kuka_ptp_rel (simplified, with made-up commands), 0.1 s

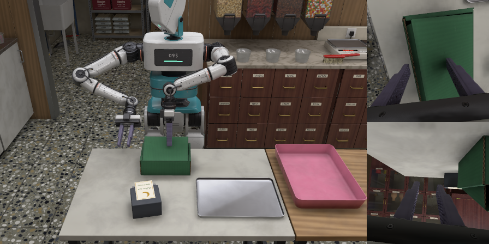R joints 66 56 -113 128 -19 -78 115, 504 -239 100, 91 -6 -40, 10 99 7, 36. L joints 98 8 -110 90 83 -70 -5, 496 -13 114, 26 0 -97, 97 0 26, 77. Torso joints 392. Base. Camera 1966 43 1072, -87 1 -50, 0 100 1

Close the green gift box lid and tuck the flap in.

L: PTP_REL {A1 -1.22, A2 -0.56, A3 1.17, A4 -3.80, A5 3.60, A6 -1.73, A7 -4.18}
L: GRIP(78.1)
